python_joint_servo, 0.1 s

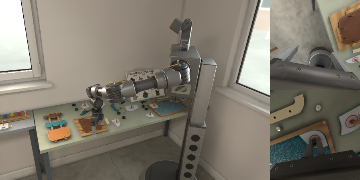R joints 21 87 -122 108 12 -20 -32, 25 -559 31, 0 0 -100, -87 -50 0, 12. L joints 75 27 -97 71 -73 -8 133, 577 259 132, 0 0 -100, 0 -100 0, 110. Torso joints 839. Base. Camera 157 1405 970, 13 -90 -41, -98 -17 5
right.servo_j([0.359, 1.522, -2.129, 1.881, 0.212, -0.350, -0.566])
right.gripper.move(0.012)
left.servo_j([1.312, 0.467, -1.694, 1.231, -1.267, -0.137, 2.328])
left.gripper.move(0.110)
torso.move(0.839)
base.move(0.000, 0.000, 0.000)

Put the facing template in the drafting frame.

right.gripper.move(0.026)
